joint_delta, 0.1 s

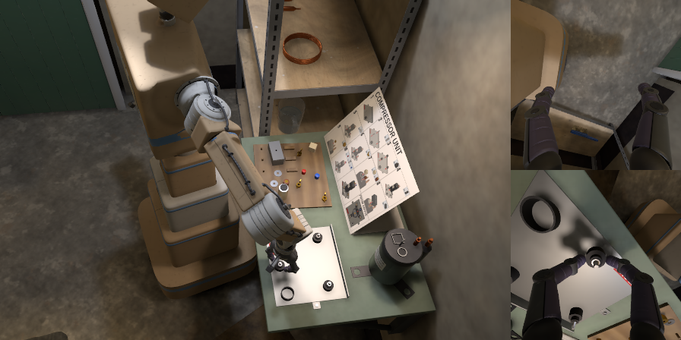R joints 66 84 -125 102 -32 -12 -19, 158 -521 825, -1 1 -100, -51 86 1, 30, tips 0 -23 144, 0 23 146. L joints -19 42 -66 67 -3 -30 4, -72 402 619, -13 10 -99, -33 93 14, 126, tips 0 75 146, 0 -74 147. Torso joints 622. Base. Camera -159 -961 2181, 23 49 -84, 93 -37 4

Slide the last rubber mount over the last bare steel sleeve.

R523533520533454492498552t500470501i500530500 L500500500499500500500500 B500500500
